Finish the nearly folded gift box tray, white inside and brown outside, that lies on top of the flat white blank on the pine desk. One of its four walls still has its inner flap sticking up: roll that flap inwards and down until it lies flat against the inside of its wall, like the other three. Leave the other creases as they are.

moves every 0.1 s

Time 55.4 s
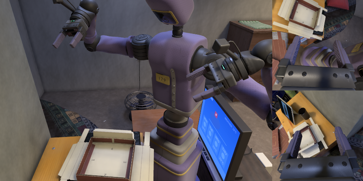C530 R439548397466550420413516546068e447566471 L533566360417554513496472596068e600588356

R501499501 L501500501
L496501500
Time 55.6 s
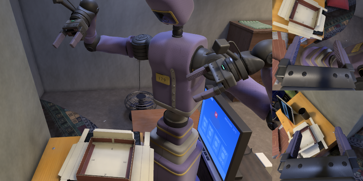C530 R439548397466550420413516547068e447566471 L533566360417554513496472596068e600588356

R501500501 L489504498498501499495
L478509497497502498500
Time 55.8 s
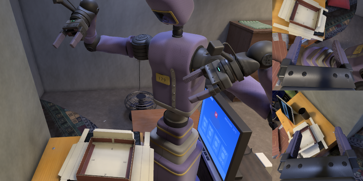C530 R439548397466550420413516547068e447566471 L529567359418555513497474596063e600587356

L466514498496502498500
L463517499495502497492
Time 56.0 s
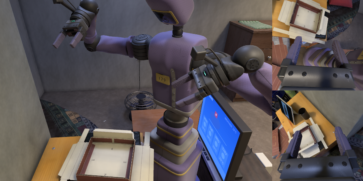C530 R439548397466550420413516547068e447566471 L520571359419558513499476597056e601581354

L469517501495502498500e491480489
L473516502496501499500e471508484
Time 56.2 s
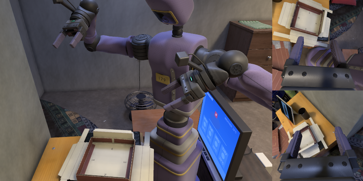C530 R439548397466550420413516547068e447566471 L515574359420559512499479598055e600576352

L470518505496502498490e460518482
L466522510494502497500e452520485
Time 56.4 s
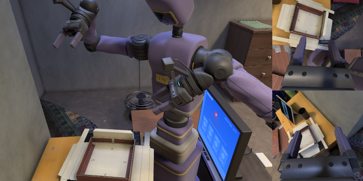C530 R439548397466550420413516547068e447566471 L506579360422562511501483599045e592580348

L463526515494503496492e450520489
L463528518494503496500
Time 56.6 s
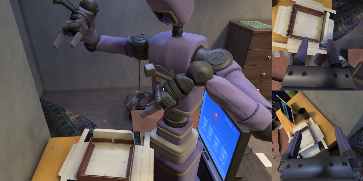C530 R439548397466550420413516547068e447566471 L498585363425565511503487599037e581584345

L465529521493503497497
L468530523494503497500
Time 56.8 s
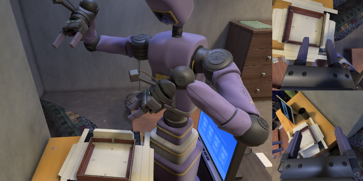C530 R439548398466550420413516547068e447566472 L490592367427567509505492600034e572588345

L470530524494502497500
L472529525494502497500
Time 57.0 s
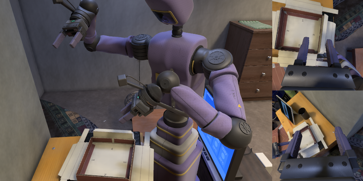C530 R439548398466550420413516547068e447566472 L483599372429570507506496600034e563592346

L477525523495503497500
L485517516497502498500
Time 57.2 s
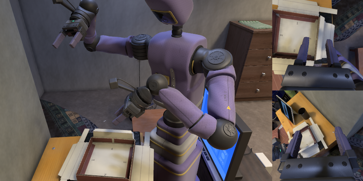C530 R439548398466550420413516547068e447566472 L478604377430572507509499600034e556595349

L493509509
L498503504499500500500
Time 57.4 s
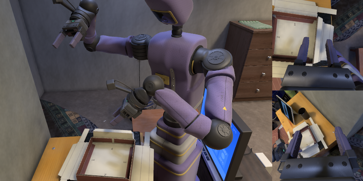C530 R439548398466550420413516547068e447566471 L477605378431572506508500600034e553596350

hold
hold
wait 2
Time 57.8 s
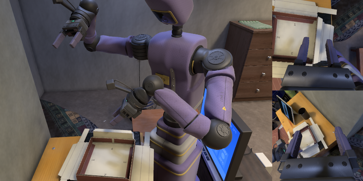C530 R439548398466550420413516546068e447566472 L476606378431572506509500600034e553596350

L502499500
L503499500
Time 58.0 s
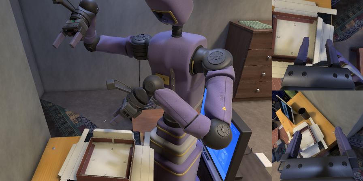C530 R439548398466550420413516546068e447566472 L476605378431572506509500600034e553596350

hold
hold
hold
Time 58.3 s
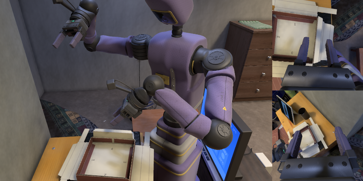C530 R439548398466550420413516546068e447566472 L477605378431572506508500600034e553596350

L501505501500501499500
L501512502500501497500
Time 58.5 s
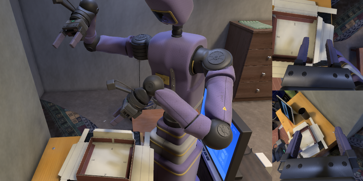C530 R439548398466550420413516546068e447566472 L477606378431572506509500600034e553596350

L499519502500501493500
L498524503499501489492
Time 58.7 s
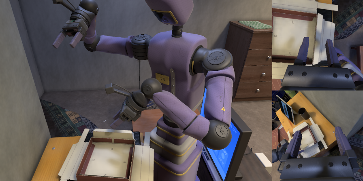C530 R439548398466550420413516547068e447566472 L476609379434574506510500600034e552597351

L497525503498500488500
L497523501498500488500
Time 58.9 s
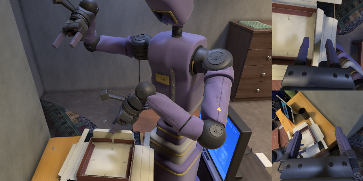C530 R439548398466550420413516547068e447566472 L475617379443582506510500599027e549598352

L497522500499500491500
L498520501500500495500
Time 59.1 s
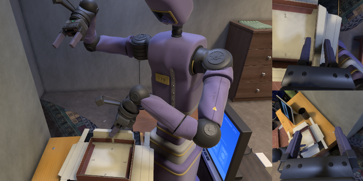C530 R439548398466550420413516547068e447566471 L474622379449586505510500599026e547598353

L499515501
L501509500
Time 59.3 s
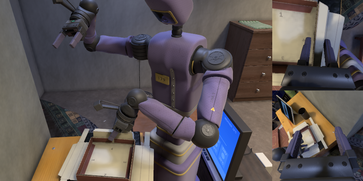C530 R439548398466550420413516547068e447566471 L473625380451587506510499599026e546599354

L502504500
hold
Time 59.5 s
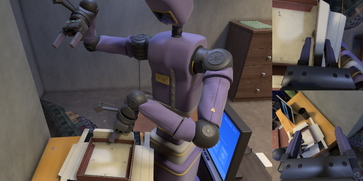C530 R439548398466550420413516546068e447566471 L473627380450587506510499599026e547600354

hold
L501499500505500500490
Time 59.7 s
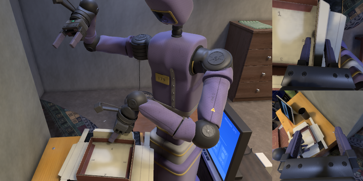C530 R439548398466550420413516546068e447566471 L473627380450587506510499599026e547600354

L500498500510500499500
L501498500514500498500
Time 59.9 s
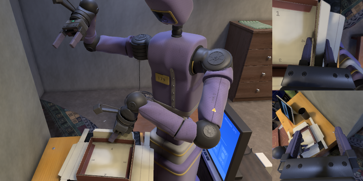C530 R439548398466550420413516547068e447566471 L473627379451586512510492599016e548600354

L501498500517500498500
L501498500519500498500
